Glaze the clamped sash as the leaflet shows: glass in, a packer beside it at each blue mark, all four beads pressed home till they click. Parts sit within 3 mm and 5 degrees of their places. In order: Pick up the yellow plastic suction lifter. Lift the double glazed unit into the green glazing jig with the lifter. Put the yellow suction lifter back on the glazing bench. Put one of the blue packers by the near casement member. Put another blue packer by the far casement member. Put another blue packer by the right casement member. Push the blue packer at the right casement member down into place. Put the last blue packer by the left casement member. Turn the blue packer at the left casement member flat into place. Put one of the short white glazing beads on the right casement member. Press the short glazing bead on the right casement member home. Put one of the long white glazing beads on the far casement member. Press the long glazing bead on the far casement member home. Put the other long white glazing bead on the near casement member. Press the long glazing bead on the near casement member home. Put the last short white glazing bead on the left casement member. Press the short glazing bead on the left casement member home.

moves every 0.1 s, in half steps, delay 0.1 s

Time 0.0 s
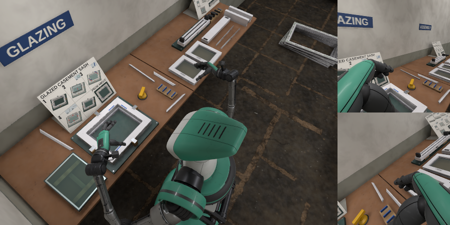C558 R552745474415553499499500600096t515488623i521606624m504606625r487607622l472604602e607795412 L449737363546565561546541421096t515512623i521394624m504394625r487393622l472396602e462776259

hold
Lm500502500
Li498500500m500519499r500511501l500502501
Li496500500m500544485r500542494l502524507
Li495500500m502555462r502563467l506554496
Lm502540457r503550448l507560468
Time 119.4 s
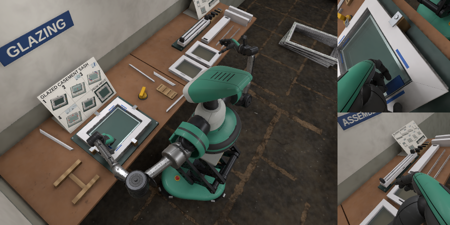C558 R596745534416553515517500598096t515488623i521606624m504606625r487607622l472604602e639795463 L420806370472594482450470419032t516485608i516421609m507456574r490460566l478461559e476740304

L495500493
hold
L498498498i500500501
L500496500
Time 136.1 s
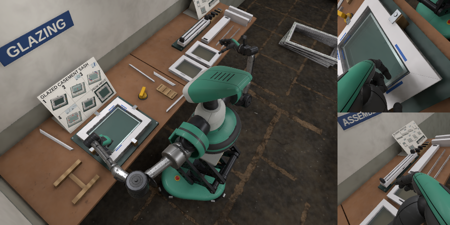C558 R596745533416553515517500598096t515488623i521606624m504606625r487607622l472604602e639795463 L418802368470593480451467419033t516485608i515418611m507456574r490460566l478461559e476739303

L553460573477496516500
L537476552484496511500
L514492521493498505500
hold
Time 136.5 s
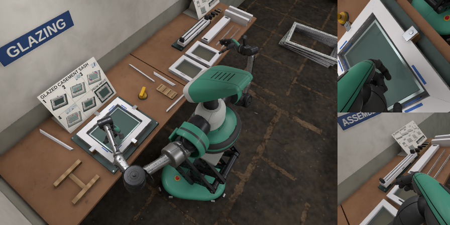C558 R596745534416553515517500598096t515488623i521606624m504606625r487607622l472604602e639795463 L427795380463587467456453423032t516485608i515420609m507456574r490460566l478461559e473736308

hold
L500484498t501498498i501502498
L500472500t501493498i501508499
L500478500t501489498i501512499
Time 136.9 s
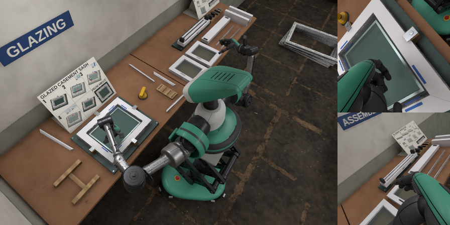C558 R596745533416553515517500598096t515488623i521606624m504606625r487607622l472604602e639795463 L427793380463587467456453424030t516484607i516422608m507456574r490460566l478461559e473736308

L500494500t500493500i500504500
Lt500498499i500501499m500500498r500500499l501500499
Lt500504500i500502500m499500500r500500501l501500500
Lt500501500i500505500
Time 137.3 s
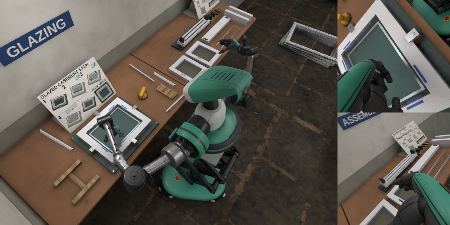C558 R596745533416553515517500598096t515488623i521606624m504606625r487607622l472604602e639795463 L427791380463587467456453423019t517477606i517429607m506456573r490460565l479461559e473735308

Lt501497500m500500501r500500501
B499500493
Lt501496500i500501500 B495499479
Lt499500500i501502500r500500499 B492498464
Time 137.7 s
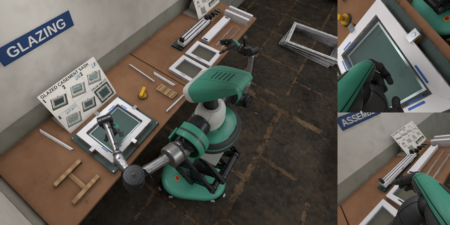C558 R598745533417553516519500598096t515488623i521606624m504606625r487607622l472604602e640795462 L427792382463587468455453424015t517475606i517433608m506456574r490460566l479461559e472735308

Lt500498499i501504498m500500497r500500497l500500498 B489496452
Lt500499500i500501500m499500500r500499500l500500501 B486496441
Li500501500m500501500r500499500l500499500 B484495432
Li499498501m500500502r500500501l500500501 B483495426
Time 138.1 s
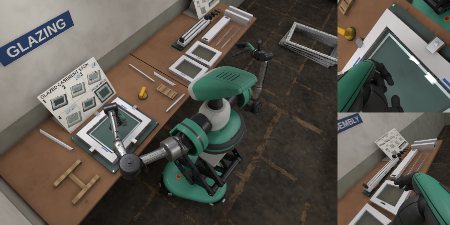C558 R625745526420553528533500594096t515488623i521606624m504606625r487607622l472604602e653795451 L432791402458587474444453432012t517473606i518436607m506456573r490460565l479461559e467735321

B483495425
B483496426
B484496431
B486496439
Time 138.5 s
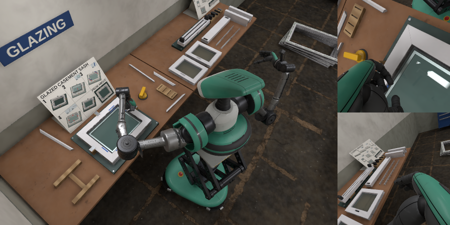C558 R660745509428553545553500585096t515488623i521606624m504606625r487607622l472604602e671795430 L445791430453587483431453445012t517473606i517434608m506456574r490460566l478461560e462735343

B488496450
B491497463
B495498478
hold
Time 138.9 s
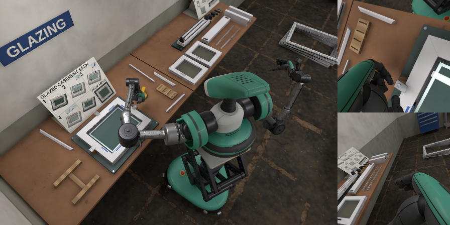C558 R680745495434553554564500577096t515488623i521606624m504606625r487607622l472604602e681795413 L456791445452587490424452455012t517473606i517434608m506456574r490460566l478461560e461735359

hold
hold
hold
hold
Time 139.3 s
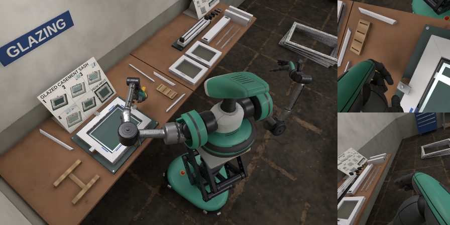C558 R680745495435553555564500577096t515488623i521606624m504606625r487607622l472604602e682795412 L457792446452587490424453456012t517473606i517434608m506456574r490460566l478461560e461735361

L509496516507498497500
L518494534516498493500
L524490545525498489500
L527488550531500488500
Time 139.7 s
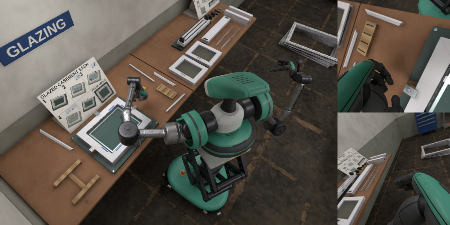C558 R680745495435553554564500577096t515488623i521606624m504606625r487607622l472604602e682795412 L459791451455589496423459451012t517473606i517434608m506456574r490460566l478461560e461735361

L529490550535500488500
L529492550535500488500
L529492550535500486500
L527494550537500487500
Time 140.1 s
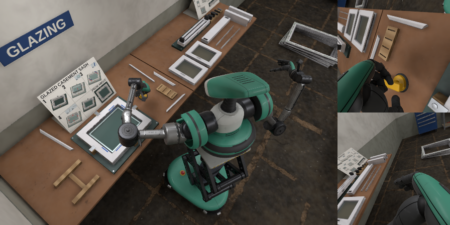C558 R680745495435553554564500577096t515488623i521606624m504606625r487607622l472604602e682795412 L465789462463591517421478443012t517473606i517434608m506456574r490460566l478461560e461736360

L528494552537498489500
L532496557537498489500
L538496567535498486500
L541500573533498486500e496498532
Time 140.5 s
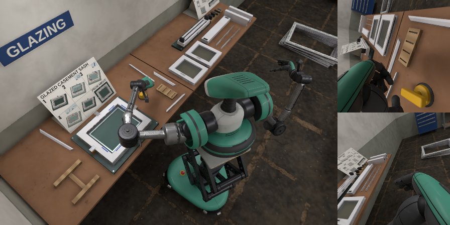C558 R680745495435553554564500577096t515488623i521606624m504606625r487607622l472604602e682795412 L472787475470587540420500439012t517473606i517434608m506456574r490460566l478461560e461738360

L545502584527494485500
L547504591519492485500
L551510594503492482500
L549512595491490482500
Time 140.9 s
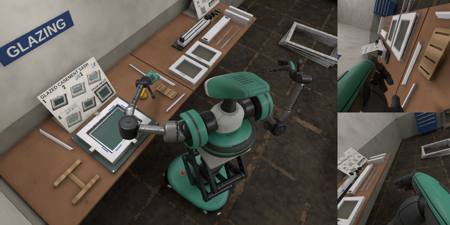C558 R680745495435553554564500577096t515488623i521606624m504606625r487607622l472604602e682795412 L483788495478583551425519437012t517473606i517434608m506456574r490460566l478461560e460737376

L546514590481488484500e520480616
L543516584474488485500e529482612
L536514574471488484500e537490605
L534518566468490486500e544500600
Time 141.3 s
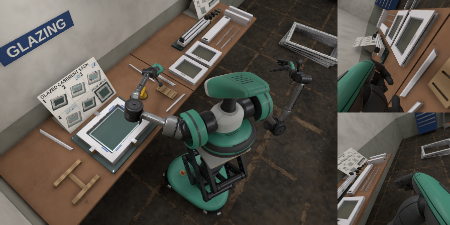C558 R680745495435553554564500577096t515488623i521606624m504606625r487607622l472604602e682795412 L492792512485593534433516428012t517473606i517434608m506456574r490460566l478461560e466735399

L529524559468490486500e549508595
L527534552468490486500e554518590
L520546545469490484500e558528581
L515556536471492484500
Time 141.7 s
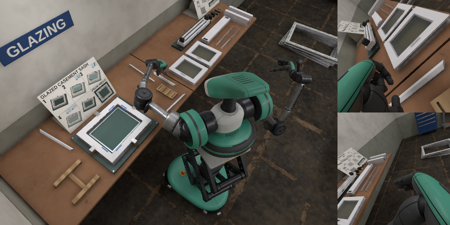C558 R680745495435553554564500577096t515488623i521606624m504606625r487607622l472604602e682795412 L497798521493599513438506421012t517473606i517434608m506456574r490460566l478461560e474737414

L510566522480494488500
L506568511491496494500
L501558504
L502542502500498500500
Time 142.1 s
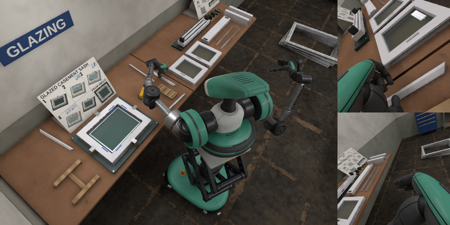C558 R680745495435553554564500577096t515488623i521606624m504606625r487607622l472604602e682795412 L499811525500600500442500419012t517473606i517434608m506456574r490460566l478461560e485746426

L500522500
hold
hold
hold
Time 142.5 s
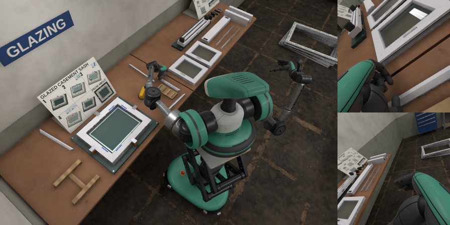C558 R680745495435553554564500577096t515488623i521606624m504606625r487607622l472604602e682795412 L499815526500600500442500418012t517473606i517434608m506456574r490460566l478461560e486749427

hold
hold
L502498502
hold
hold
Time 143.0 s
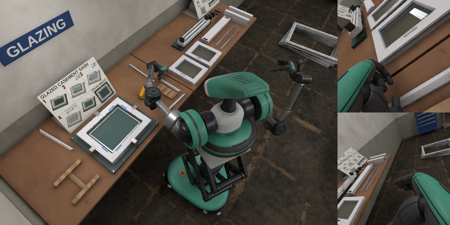C558 R680745495435553554564500577096t515488623i521606624m504606625r487607622l472604602e682795412 L499815526500600500442500418012t517473606i517434608m506456574r490460566l478461560e486749427

hold
L519500473
L537500448e452468456
L544500433
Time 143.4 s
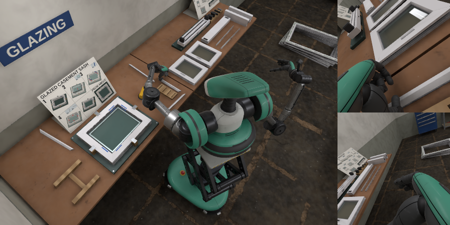C558 R680745495435553554564500577096t515488623i521606624m504606625r487607622l472604602e682795412 L502815522500600500442500418012t517473606i517434608m506456574r490460566l478461560e485748425

L543498437502500500500
L528500461
hold
hold
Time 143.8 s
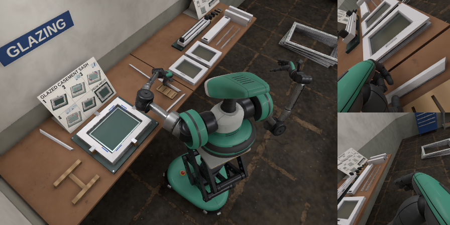C558 R680745494435553554564500577096t515488623i521606624m504606625r487607622l472604602e682795412 L509815512500600501442501418012t517473606i517434608m506456574r490460566l478461560e476742416

L500500500
hold
hold
L507498503498500500500
L515500507
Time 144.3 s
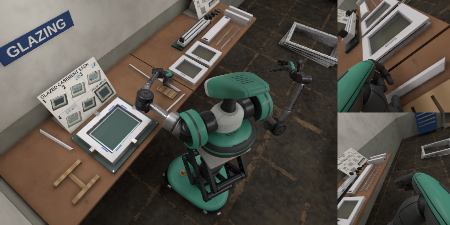C558 R680745495435553554564500577096t515488623i521606624m504606625r487607622l472604602e682795412 L509815512500600501442501418012t517473606i517434608m506456574r490460566l478461560e476742416

L519500508
L517500507
L515500507
L513502507
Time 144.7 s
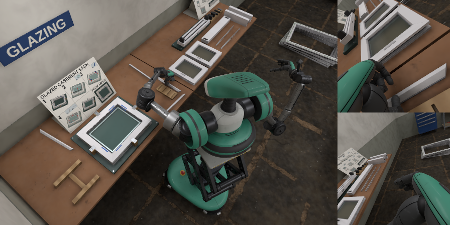C558 R680745495435553554564500577096t515488623i521606624m504606625r487607622l472604602e682795412 L512816514500600500442500418012t517473606i517434608m506456574r490460566l478461560e478742418

L507506503
L502508500
L500510498
L500510498
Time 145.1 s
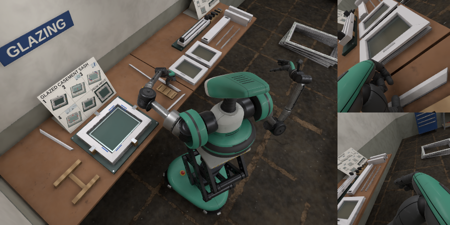C558 R680745495435553554564500577096t515488623i521606624m504606625r487607622l472604602e682795412 L514817515500600500442500418012t517473606i517434608m506456574r490460566l478461560e479743420

hold
hold
L501502504e507496507
L505504507t500500501
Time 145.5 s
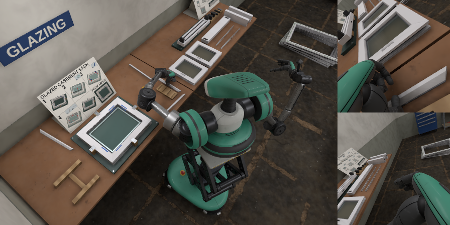C558 R680745495435553554564500577096t515488623i521606624m504606625r487607622l472604602e682795412 L514818514500600500442500418012t517472606i517434608m506456574r490460566l478461560e479743420

L508504512
L512504512498500500500
L511504514
L511504516
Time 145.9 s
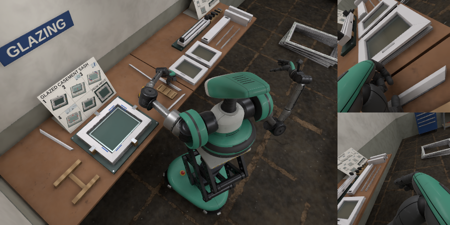C558 R680745494435553554564500577096t515488623i521606624m504606625r487607622l472604602e682795412 L516818517500600499442499418012t517472606i517434608m506456574r490460566l478461560e482743423

L509502514
L510500512
L507494507
L502488502t500499501
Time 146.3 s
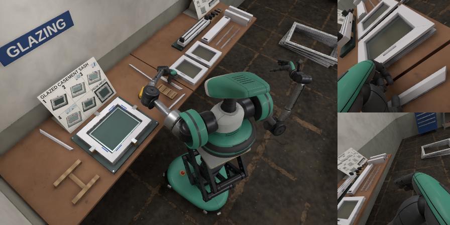C558 R680745495435553554564500577096t515488623i521606624m504606625r487607622l472604602e682795412 L518818519500600499442499418012t517472606i517434608m506456574r490460566l478461560e484744424

L493484493
L487488483t500500499
L482492478
L482496478
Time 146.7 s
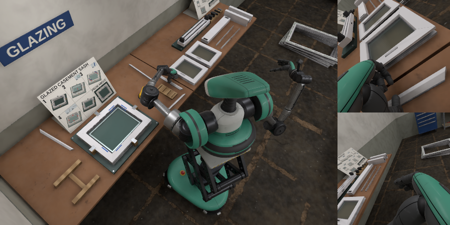C558 R680745495435553554564500577096t515488623i521606624m504606625r487607622l472604602e682795412 L517815518500600499442499418012t517472607i517434608m506456574r490460566l478461560e482742423

L489498486
hold
hold
hold
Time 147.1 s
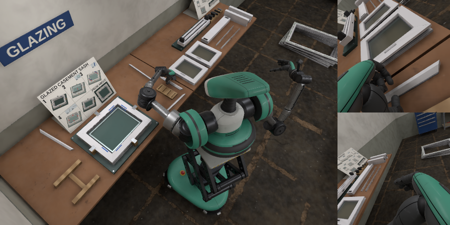C558 R680745495435553554564500577096t515488623i521606624m504606625r487607622l472604602e682795412 L514815515500600499442500418012t517472606i517434608m506456574r490460566l478461560e479742420

L502508502502500500500
L503518505502502500500
L503522505
L504520503e507504507
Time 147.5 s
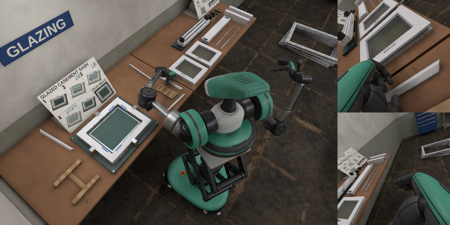C558 R680745495435553554564500577096t515488623i521606624m504606625r487607622l472604602e682795412 L514817516500600500442500419012t517472606i517434608m506456574r490460566l478461560e480743420

L500514500
L500510500
L500508500
L500508500
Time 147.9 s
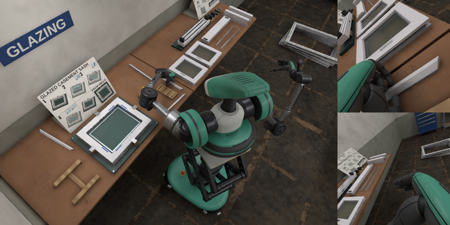C558 R680745495435553554564500577096t515488623i521606624m504606625r487607622l472604602e682795412 L515820516500600500442500419012t517472606i517434608m506456574r490460566l478461560e481744421

hold
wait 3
Lt500498500i500502500
Lt500495500i500504500
hold
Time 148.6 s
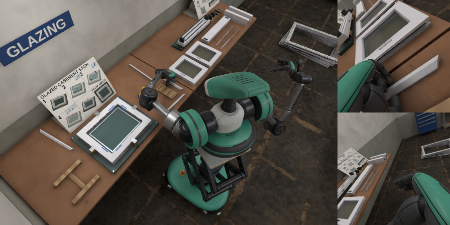C558 R680745495435553554564500577096t515488623i521606624m504606625r487607622l472604602e682795412 L515821516500600500442500419012t517472606i517434607m506456574r490460566l478461560e481745422

Li500504500
Lt500498500i500504500
Li500504500
Lt500501500i500500501
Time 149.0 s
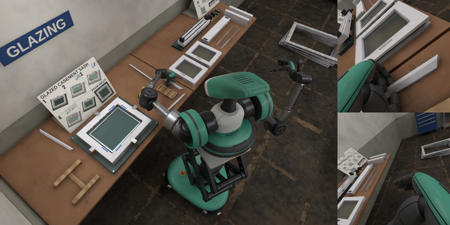C558 R680745495435553554564500577096t515488623i521606624m504606625r487607622l472604602e682795412 L515821516500600500442500419005t517467606i518439607m506456574r490460566l478461560e481745422

Lt501499499i501502499m500500499r500500499l501500499
Lt501495497i501505497m500500497r500500497l501500497
Lt501492496i501508496
Lm500500497r500500497l501500497
Lt501491497i502509497m500500497r500500497l501500498
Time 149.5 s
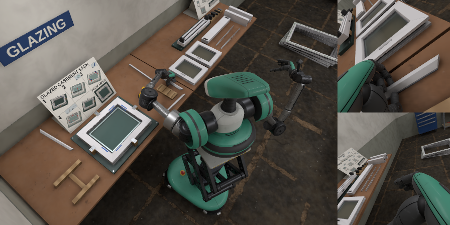C558 R680745495435553554564500577096t515488623i521606624m504606625r487607622l472604602e682795412 L515821516500600500442500419004t518467605i518440607m506456572r490460563l479461557e481745422

Lm500500497l501500498
L500490500t501491496m500500497r500500497l500500498
L500476498m500500497l500500498
L496444497
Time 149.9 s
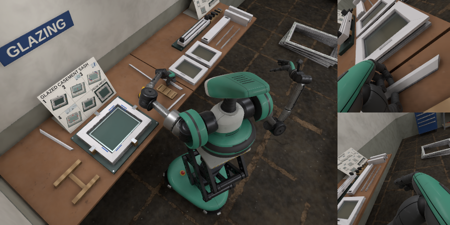C558 R680745495435553554564500577096t515488623i521606624m504606625r487607622l472604602e682795412 L515821516500600500442500419003t518467606i519441608m506456568r490460560l479461554e481744421

L493416493i500509495m500500497r500499498l500499498
L483404482e479446473
L473412470
L456436453m500499498r500499499l500499499
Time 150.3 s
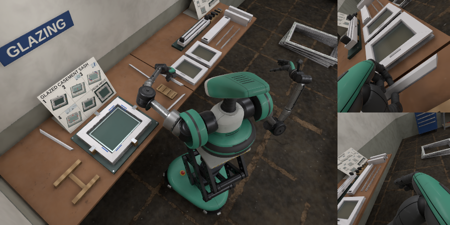C558 R680745495435553554564500577096t515488623i521606624m504606625r487607622l472604602e682795412 L512803513500600501442500419004t518467607i518441608m506456565r490459558l479460552e476734415

L441458436500500500500
L431478425e456488420
L429486423r499499499l500499499
L431490423498500500500
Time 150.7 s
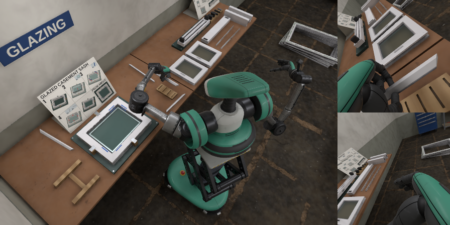C558 R680745495435553554564500577096t515488623i521606624m504606625r487607622l472604602e682795412 L500795500500600501442501419004t518467607i518441608m506455563r490459557l478459551e467731399

L431490423
L429492425e478506416
L429494423e484506417
L429498423e489510422
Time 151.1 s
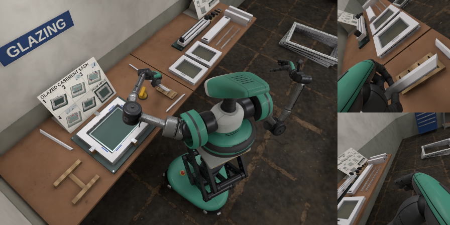C558 R680745495435553554564500577096t515488623i521606624m504606625r487607622l472604602e682795412 L488794486500600501442501418004t518467607i518441608m506455563r490458556l478458551e462732386

L429498423
L429502423
L429502423
L429504423
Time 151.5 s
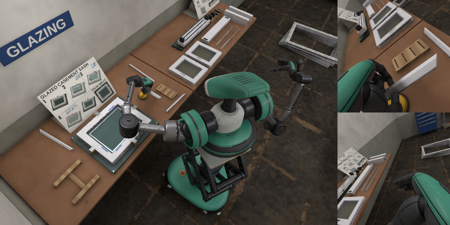C558 R680745495435553554564500577096t515488623i521606624m504606625r487607622l472604602e682795412 L473793470500600501442501418004t518467607i518441608m506455563r490458556l478458551e460735370

L431506423
L431508425498498502500
L431510425
L431510425
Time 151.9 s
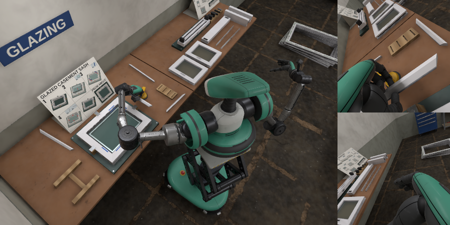C558 R680745495435553554564500577096t515488623i521606624m504606625r487607622l472604602e682795412 L458795454500600500443500418004t518467607i518441608m506455563r490458556l478458551e462739356

L435510426
L442510434
L451512446500500500500
L466516463
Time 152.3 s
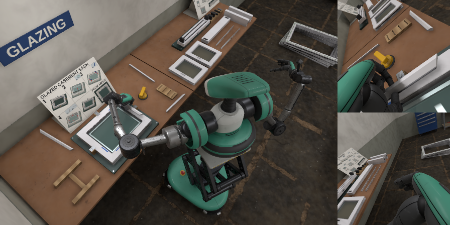C558 R680745495435553554564500577096t515488623i521606624m504606625r487607622l472604602e682795412 L445797439500600500443500418004t518467607i518441608m506455563r490458556l478458551e464741347

L478520477
L490514490
hold
hold
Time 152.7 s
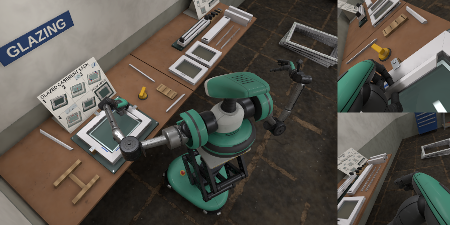C558 R680745495435553554564500577096t515488623i521606624m504606625r487607622l472604602e682795412 L439800433500600500443500418004t518467607i518441608m506455563r490458556l478458551e465742345

hold
L509502504504502499500
L519508508506506499500t499491496i502509495r500499500
L523512509508508500500
L521510508508506500500
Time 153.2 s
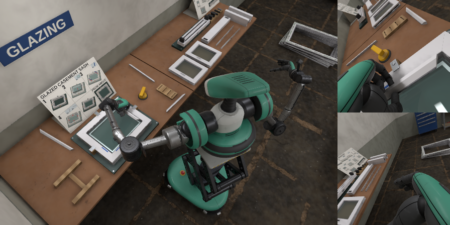C558 R680745495435553554564500577096t515488623i521606624m504606625r487607622l472604602e682795412 L441801434500600502441502419004t518467607i518441608m506455563r490458556l478458550e465742344

L515510505
L512512502502502498500
L508512500
L507508497
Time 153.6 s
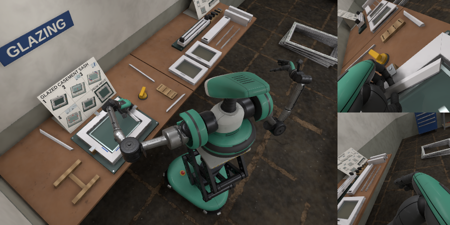C558 R680745495435553554564500577096t515488623i521606624m504606625r487607622l472604602e682795412 L445804435501600506439505421004t517467607i519441608m506455563r490457556l478458550e465742344

L505502497
L505500497
hold
hold
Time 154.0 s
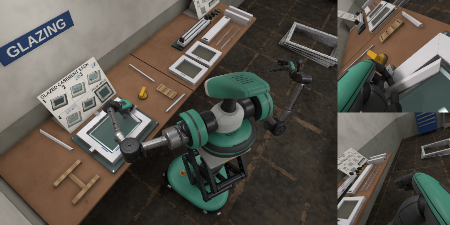C558 R680745495435553554564500577096t515488623i521606624m504606625r487607622l472604602e682795412 L446805435501600506439506421004t517467607i519441608m506455563r490457556l478458550e465743343

hold
Lt501496498i501505498
Lt501500500i500501500
Lt500501500i500499500
Lt500502500i500498500
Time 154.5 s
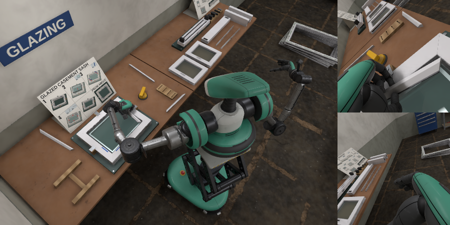C558 R680745495435553554564500577096t515488623i521606624m504606625r487607622l472604602e682795412 L446805435501600506439506421004t517467607i519441608m506455563r490457556l478458550e465743343

Lt500503501i500497500
Lt499504500i499495500m500501503r500501502l500501502
Lt500502500m500501507r500503504l500501503
Lt500501499m500502507r500502506l501502506
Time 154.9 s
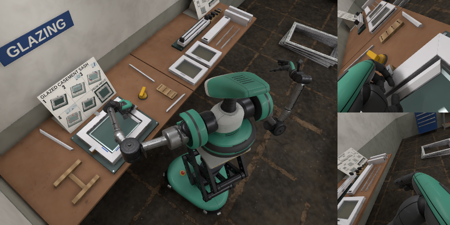C558 R680745495435553554564500577096t515488623i521606624m504606625r487607622l472604602e682795412 L446805435501600506439506421010t517471607i518436608m506456565r490458557l478459552e465743343

Lm500500506r500501503l500501504
Lm500500505r500500502l500500502
Lr500500502l500500502
hold
